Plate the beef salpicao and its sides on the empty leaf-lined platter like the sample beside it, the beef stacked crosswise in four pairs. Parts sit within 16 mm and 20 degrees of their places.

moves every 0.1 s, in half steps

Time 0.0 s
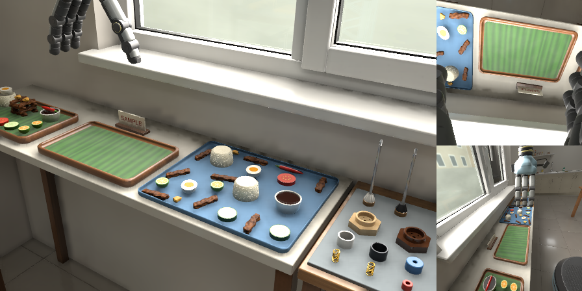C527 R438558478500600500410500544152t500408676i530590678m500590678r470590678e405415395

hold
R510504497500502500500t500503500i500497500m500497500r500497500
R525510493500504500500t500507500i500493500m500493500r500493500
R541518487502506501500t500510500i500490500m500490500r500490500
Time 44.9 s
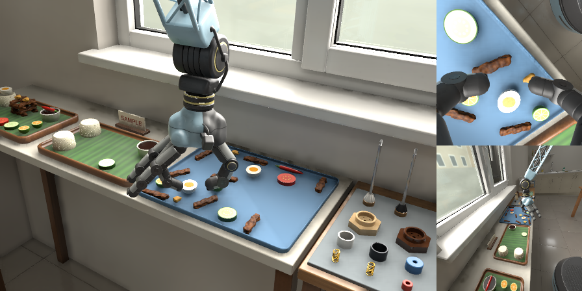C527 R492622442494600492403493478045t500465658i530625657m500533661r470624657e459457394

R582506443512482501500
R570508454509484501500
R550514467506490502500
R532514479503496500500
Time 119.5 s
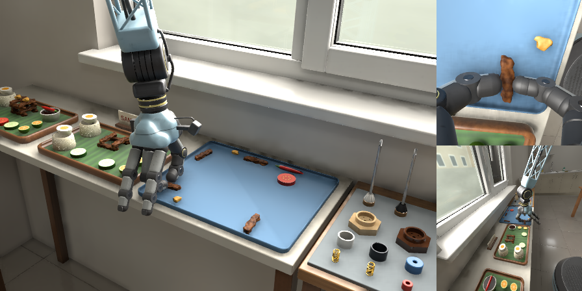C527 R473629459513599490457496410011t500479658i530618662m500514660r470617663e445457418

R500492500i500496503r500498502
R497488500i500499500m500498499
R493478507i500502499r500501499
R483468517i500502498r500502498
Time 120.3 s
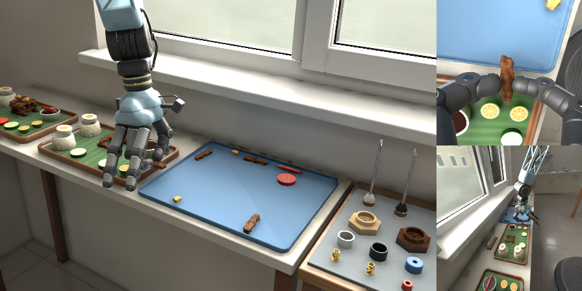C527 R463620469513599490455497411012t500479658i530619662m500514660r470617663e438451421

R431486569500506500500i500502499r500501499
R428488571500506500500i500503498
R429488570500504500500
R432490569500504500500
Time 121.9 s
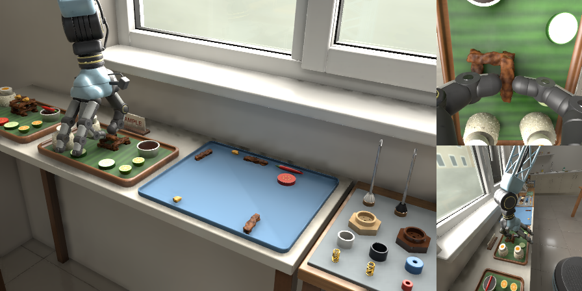C527 R431621501512599489448497415012t500479658i530619661m500514660r470618662e421457442

Rt500499500m500501500
R500504500
R500500500t500498500m500502500
R503496500t500496500i500502498m500506500r500503498
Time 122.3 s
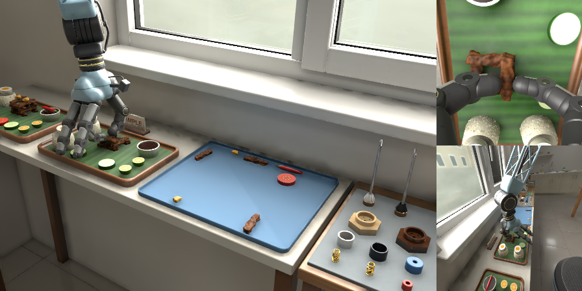C527 R431622501512599489448497415013t500478658i530619661m500515660r470618662e421458443

R510484497500502500500t500494500i500504497m500509500r500504497
R522472493500504503500t500496500i500505496r500505496
R546474491504512508500
R568484487508522513500
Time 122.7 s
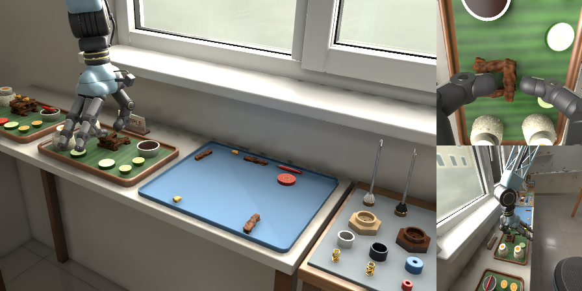C527 R436617500509599490444496417026t500474658i530623658m500523660r470623658e425456438

R584494481510526517500t500500499i500501499r500502499
R588496479510528517500
R589500477510528517500t500501500
R588502479513528516500
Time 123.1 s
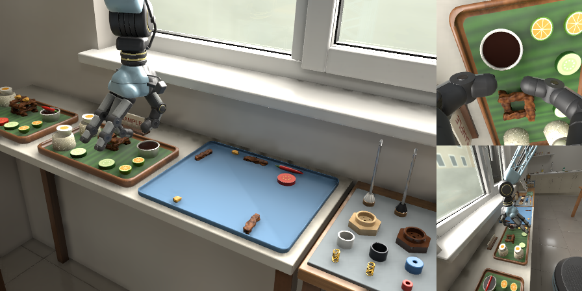C527 R453616497496600496429494429026t500474657i530624657m500523660r470624658e442459425

R591506479514528515500r500501499
R589504478514528515500
R588504479514528515500
R588504479515530513500
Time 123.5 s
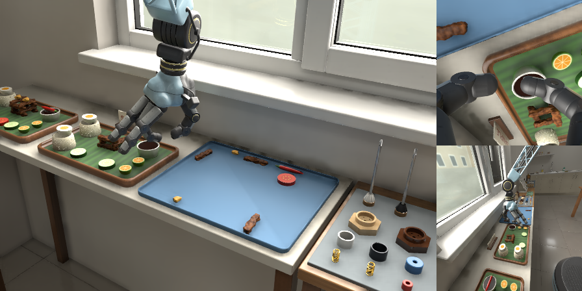C527 R472617493486599507417492445026t500474658i530624657m500523660r470623658e457466410

R587506478516528512500
R587506478517528510500
R588504479517530510500
R588504479517530510500e541536431
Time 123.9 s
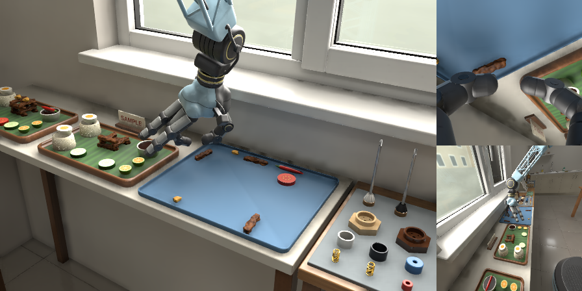C527 R490618488481596522408490463026t500475658i530624657m500523660r470623658e468474395

R588504484519528508500
R586506485520528507500
R585504491520530507500
R580506498518530505500
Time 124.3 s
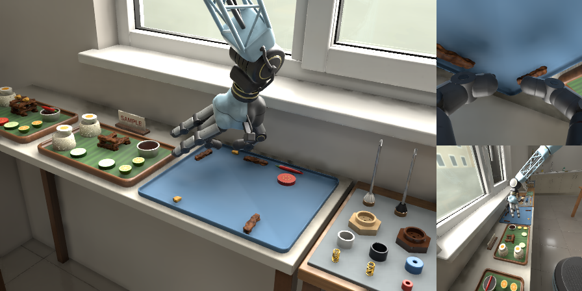C527 R509619486482591538402488482026t500475658i530624657m500523660r470623658e476483382

R560506516519530504500
R542508527520528502500
R523514526516524502500
R510518517512516501500
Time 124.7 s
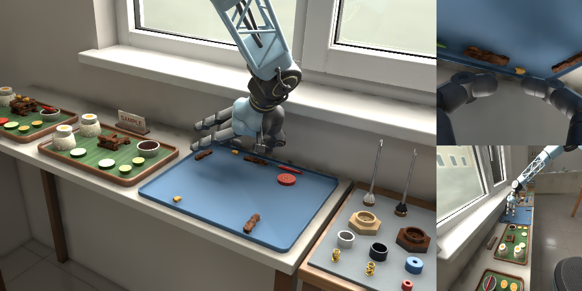C527 R519621490488584552401486500026t500475658i530624657m500523660r470623658e480491377

R501514508506508499500
hold
hold
hold
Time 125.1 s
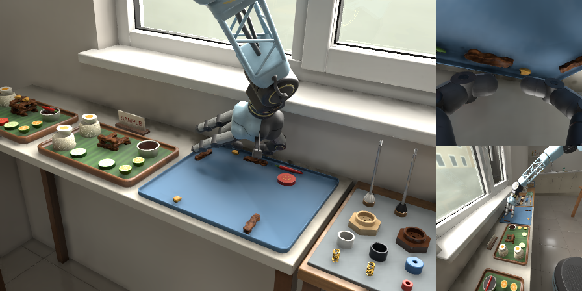C527 R520622491490583555401486504026t500475658i530624657m500523660r470623658e480492376

hold
hold
hold
R499500502
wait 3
R498514499
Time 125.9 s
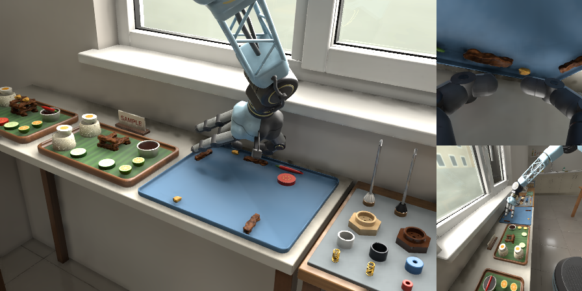C527 R520623492490583555401486503026t500475658i530624657m500523660r470623658e480492376

R498526499
R497526500
R498514499
R489504495
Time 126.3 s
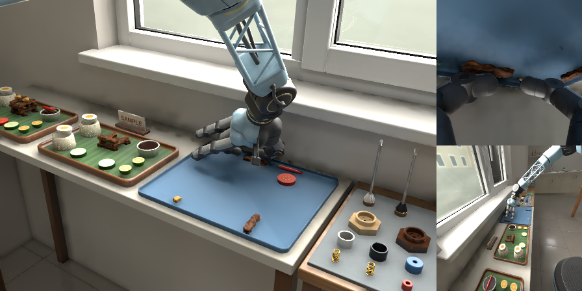C527 R519627492490583555401486503025t500475658i530624657m500523660r470623658e481495376

R479504488t500499500
R472504485
R472504485t500499501
R472504485t500499501
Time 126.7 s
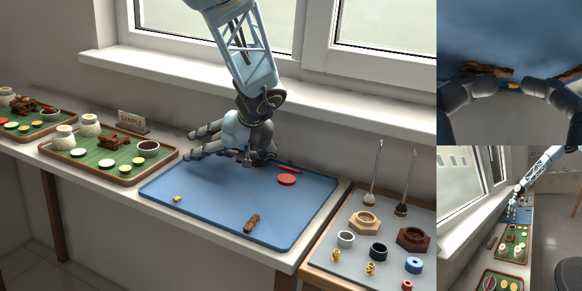C527 R514627489491583555401487504026t500475657i530624657m500523660r470623658e481492374

R472504485
R472504485
R472504485
R470504484t500499502
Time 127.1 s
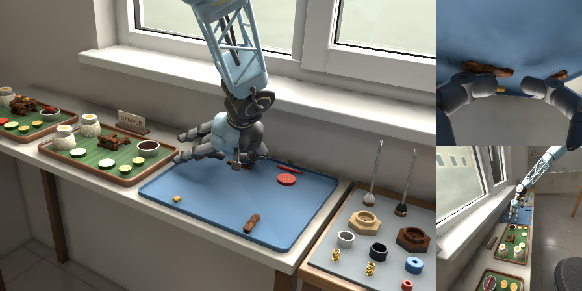C527 R509627486491583555401487504026t500475657i530624657m500523660r470623658e480489372

R470504484
R472504485
R472504485t500499502
R472504485
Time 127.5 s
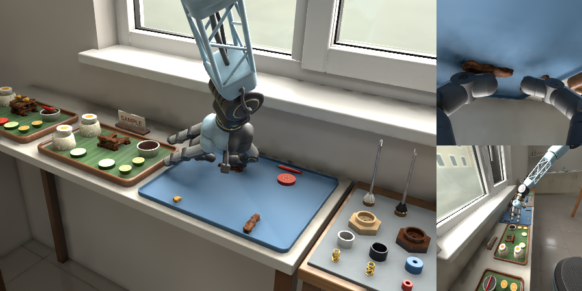C527 R503626483491583555401487503026t500474658i530624657m500523660r470623658e479486369

R472504485
R481500489t500499501
R493494495
R500490500499496502500
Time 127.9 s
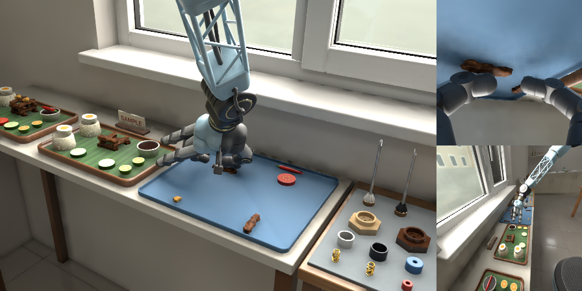C527 R500626481491583555401487503027t500473659i530624657m500523660r470623658e479484368

R502488501494492501500t500500499
R502490501490484500500e490482535
R503494502484476498500t500501499e487482547
R504496501482472497500
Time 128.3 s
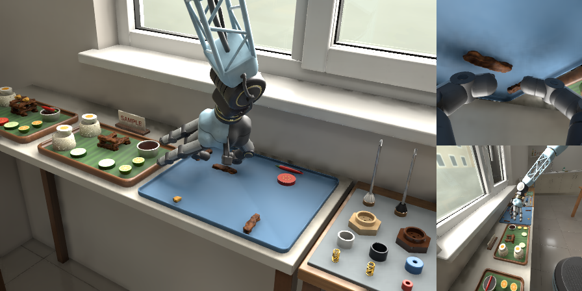C527 R500624481484587546401487491027t500474658i530624657m500523660r470623658e477482373

R504496501481472496500
R506496502480472493500
R506496502480470493500
R506498502480470493500
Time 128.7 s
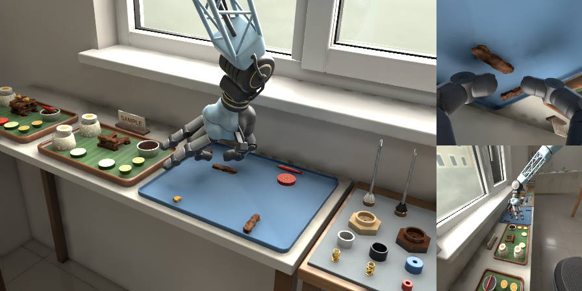C527 R501624480479593530405488471026t500474658i530624657m500523660r470623658e475480384

R506498499481470492500
R503498502483472490500
R504498501483472490500
R504500501483472490500
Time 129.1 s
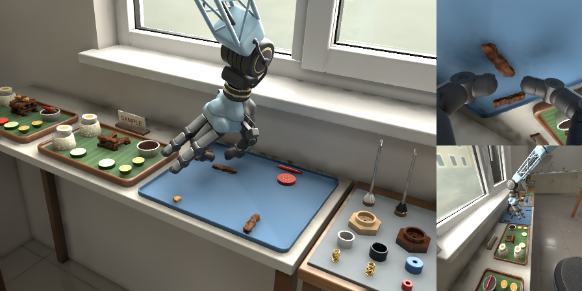C527 R502623480481597514412490453026t500474658i530624657m500523660r470623658e472480394

R504500501484470488500
R503500502485470487500
R502498501485472487500
R500500500483472486500
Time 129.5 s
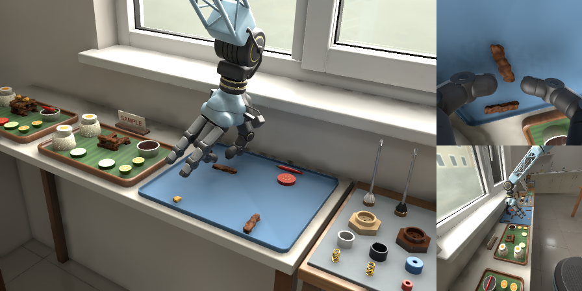C527 R503624480488599500423491436026t500474658i530624657m500523660r470623658e468479403

R502500501486472485500
R502500501487472484500
R500500500487472484500
R500500500489472485500e467480543
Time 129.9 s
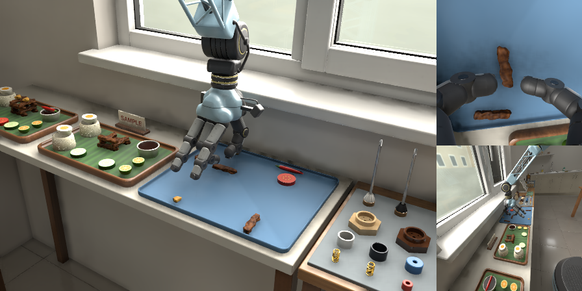C527 R504624480501599490438492422026t500474658i530624657m500523660r470623658e462477411

R499500502492474484500
R501502498492482487500
R502506497496490492500
R504504498498496496500
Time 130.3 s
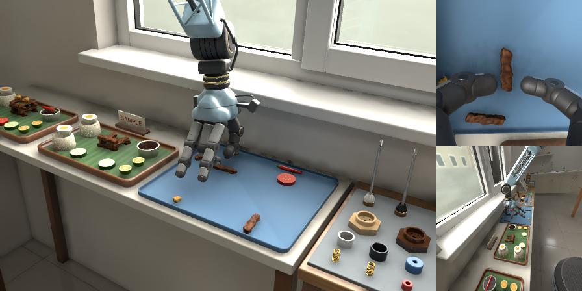C527 R505625479509599486447493416026t500474658i530624657m500523660r470623658e458474417

hold
hold
hold
R500514500t500502500m500498500
